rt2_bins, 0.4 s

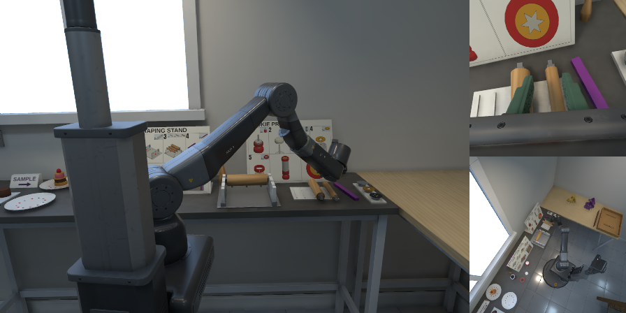R 618 -547 82, 81 0 -59, -1 -100 -2, 38. Base. Camera -648 -303 496, 96 12 -26, 12 -99 -2

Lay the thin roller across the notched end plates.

0 123 121 117 125 128 141 167 128 128 128
